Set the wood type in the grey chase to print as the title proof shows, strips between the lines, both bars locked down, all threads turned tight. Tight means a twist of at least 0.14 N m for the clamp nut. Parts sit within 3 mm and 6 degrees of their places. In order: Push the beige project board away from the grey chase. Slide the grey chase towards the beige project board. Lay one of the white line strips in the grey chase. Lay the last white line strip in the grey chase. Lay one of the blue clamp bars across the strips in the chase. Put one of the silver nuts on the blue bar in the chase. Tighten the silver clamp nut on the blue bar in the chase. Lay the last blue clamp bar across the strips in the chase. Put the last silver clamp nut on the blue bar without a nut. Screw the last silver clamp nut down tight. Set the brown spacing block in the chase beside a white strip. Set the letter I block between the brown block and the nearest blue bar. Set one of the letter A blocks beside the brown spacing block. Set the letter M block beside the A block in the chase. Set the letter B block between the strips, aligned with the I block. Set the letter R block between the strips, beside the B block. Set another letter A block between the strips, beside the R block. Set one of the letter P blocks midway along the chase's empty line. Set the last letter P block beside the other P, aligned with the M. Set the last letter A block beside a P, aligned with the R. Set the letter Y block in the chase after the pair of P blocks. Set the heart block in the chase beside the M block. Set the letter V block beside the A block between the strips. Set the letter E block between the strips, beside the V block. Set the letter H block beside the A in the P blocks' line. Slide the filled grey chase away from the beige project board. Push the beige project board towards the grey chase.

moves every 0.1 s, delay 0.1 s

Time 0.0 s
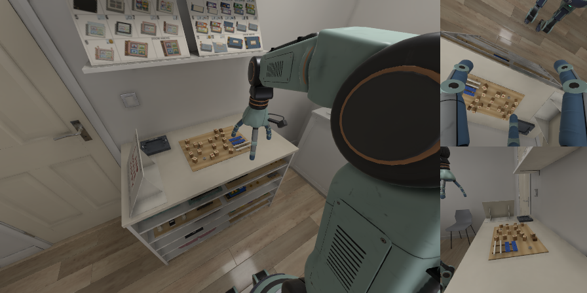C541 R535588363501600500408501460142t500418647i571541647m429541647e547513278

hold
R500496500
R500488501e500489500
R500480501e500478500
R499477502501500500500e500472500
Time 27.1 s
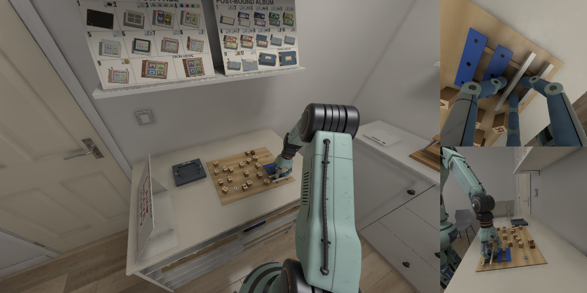C541 R592672392501600500535500406028t500478647i519511647m481511647e571549332

Rt500505500i496497500m505497500
hold
Rt500505500i496497500
Rt500505500i496497500m505497500
Rt500505500i496498500m505497500
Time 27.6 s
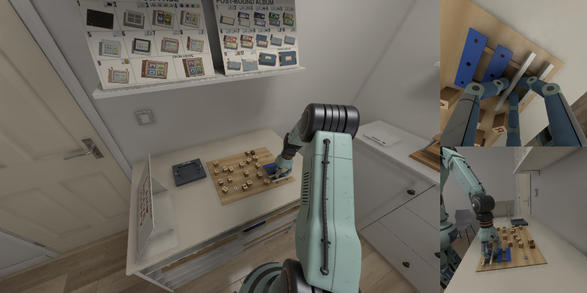C541 R592672392501600501535500406019t500482647i516509647m485509647e571549332

Rt500505500i495498500m505497500
Rt500501500i495498500m505497500
Ri495497499m501499499
Ri495496499
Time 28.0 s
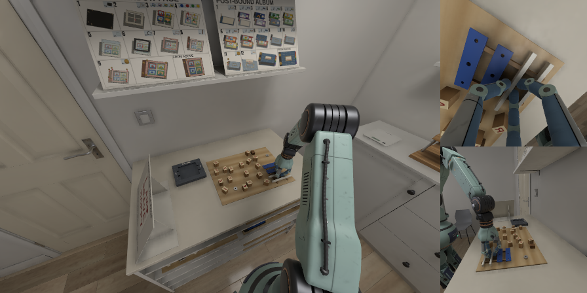C541 R592672392501600501535500406011t500485648i511507647m489507648e571549332

Ri495496499
Rt500501499i495496500
Ri495496499
Rt500506498i496497497m504497498
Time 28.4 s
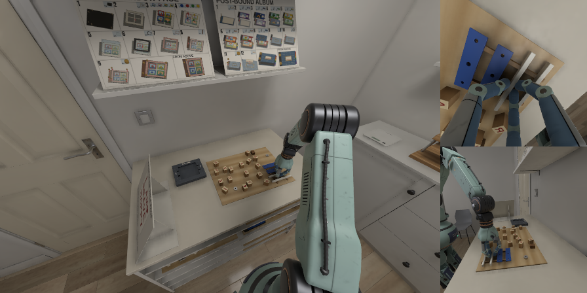C541 R592672392501600501535500406009t500484648i508506648m489507647e571549332

Rt500510496i493495494m508495496
Rt500512495i491493493m511493494
Ri491492493
Rm508494495
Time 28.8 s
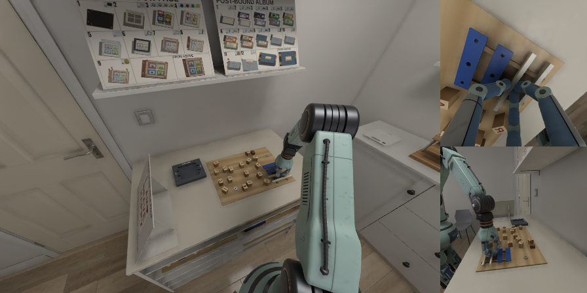C541 R592672392501600500535500406005t500486647i505506646m492506646e571549332

hold
hold
R500495500
R498489500500497500500
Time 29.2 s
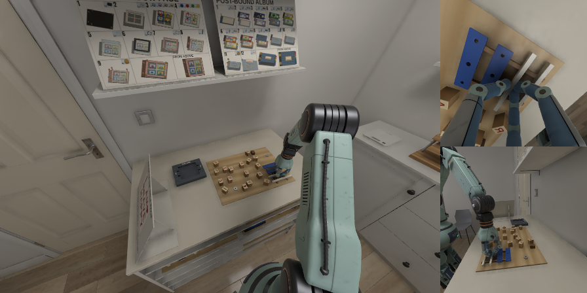C541 R592672392501600501535500406004t500486647i505505646m493505645e571550332

R487480501500490500500
R473473503500482500500
R457479504500474500500
R444489505500468501500
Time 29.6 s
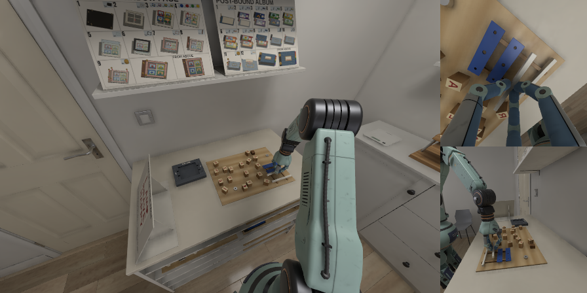C541 R586664392501600501548500412004t500486647i505505646m493505645e567544329

R439497506501464501500
R439499507501461500500
R438500506501459500500
R437500506501456500500
